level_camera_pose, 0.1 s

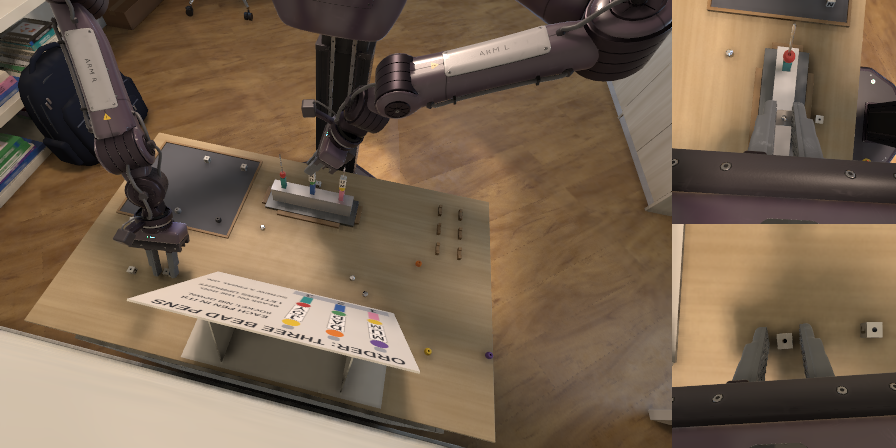R -352 707 278, -5 87 -49, -100 0 9, 29. L -24 563 480, -49 87 10, 20 0 98, 13. Base. Camera 786, 5 86 50, 100 -5 0
R412677319495587451400500509029 L494641370451587510520500598013 B500500500

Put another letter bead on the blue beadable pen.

R412677319495587450400500509029 L494641370451587510520500598028
